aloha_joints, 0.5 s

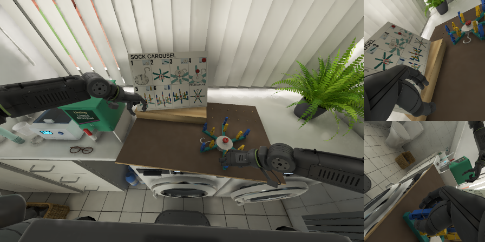R joints 86 80 -121 134 81 -23 -46, 341 -187 62, 28 7 -96, 4 100 8, 24, tips 13 21 104, 20 58 105, 5 57 106, -9 35 49, -19 34 45. L joints 109 62 -116 107 98 -42 -3, 525 219 184, 0 0 -100, -71 70 0, 36, tips 12 -15 104, 20 -63 105, 6 -64 105, -8 -34 55, -18 -33 50. Torso joints 806. Base. Head 2 49. Camera 131 3 583, 65 3 -76, 4 -100 0
[1.896, 1.080, -2.026, 1.868, 1.706, -0.724, -0.059, 0.44, 0.012, -0.015, 0.104, 0.020, -0.063, 0.105, 0.006, -0.064, 0.105, -0.008, -0.034, 0.055, -0.018, -0.033, 0.050, 1.499, 1.403, -2.109, 2.346, 1.405, -0.410, -0.801, 0.30, 0.013, 0.021, 0.104, 0.020, 0.058, 0.105, 0.005, 0.057, 0.106, -0.009, 0.035, 0.049, -0.019, 0.034, 0.045, 0.806, 0.000, 0.000, 0.000, 0.039, 0.860]

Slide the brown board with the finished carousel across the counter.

[1.894, 1.079, -2.026, 1.865, 1.707, -0.724, -0.060, 0.44, 0.013, -0.015, 0.104, 0.020, -0.063, 0.105, 0.006, -0.063, 0.105, -0.008, -0.034, 0.055, -0.017, -0.033, 0.049, 1.510, 1.452, -1.962, 2.067, 2.491, -0.779, -1.619, 0.32, 0.013, 0.020, 0.104, 0.020, 0.058, 0.105, 0.005, 0.058, 0.105, -0.008, 0.034, 0.055, -0.018, 0.033, 0.050, 0.806, 0.000, 0.000, 0.000, 0.039, 0.860]
